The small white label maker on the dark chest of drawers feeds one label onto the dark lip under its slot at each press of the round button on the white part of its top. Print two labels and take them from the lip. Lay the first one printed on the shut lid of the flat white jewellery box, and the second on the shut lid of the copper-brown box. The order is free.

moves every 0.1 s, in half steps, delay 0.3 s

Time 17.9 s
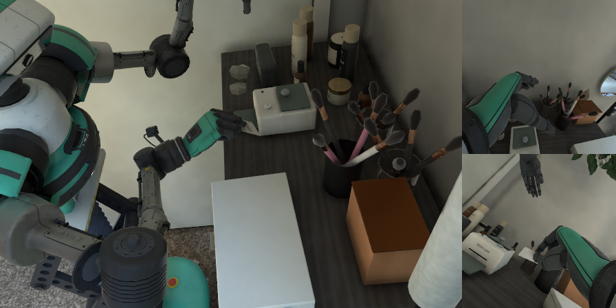C546 R487661414581548534544412519000t516544623i516555625m507544565r490543558l478541552e448631313 L510602453530560426405522479096t515512623i521394624m504394625r487393622l472396602e438656492

R519504395497494505500t501502500i500497499m500499500l501500501e385514410
R519508397497494505500t501502499m500499502r500499501
R521516403497494505500t501504498i501496498r500499502l501500502
R523524415497494505500t501506498i501494498
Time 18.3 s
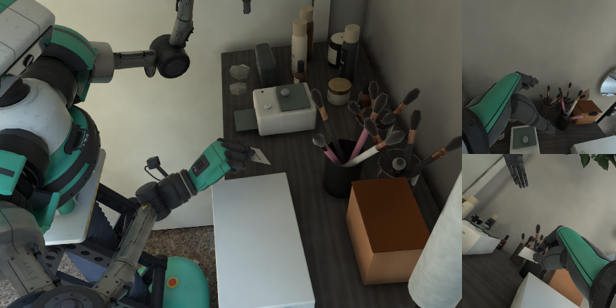C546 R491662389578550538545413522000t516544624i516556625m507545563r490543556l478541551e422629285 L510602453530560426405522479096t515512623i521394624m504394625r487393622l472396602e438656492

R519532450t501507498i501493498m500501499r500501500l501500500
R515534486t501505498i501494498r500501499l500500499
R511526504t501504499i501495498
R507516504t501502499i500496498m500500501r500499500
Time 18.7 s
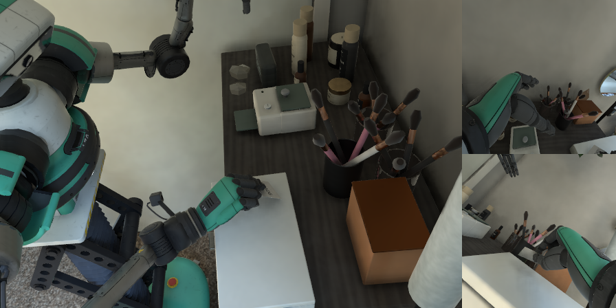C546 R496666369575553540546415525000t516544624i517556625m507544565r490542558l479541553e406632277 L509602453530560426405522479096t515512623i521394624m504394625r487393622l472396602e438656492

Ri500497499m500499502r500499501l500500501
R498502500t500503499
Rr500500501l501499502
hold
